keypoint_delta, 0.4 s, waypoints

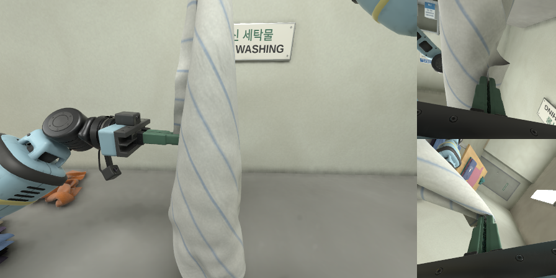R 33 -194 281, -98 19 -2, -12 -68 -72, 2. L -66 94 305, 100 7 -2, 3 -3 100, 2. Base. Head 3 17. Camera 424, 0 30 95, 100 0 0

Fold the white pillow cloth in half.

R527494488511515539504520538 L485456496493537514495541523 B500500500 E499500
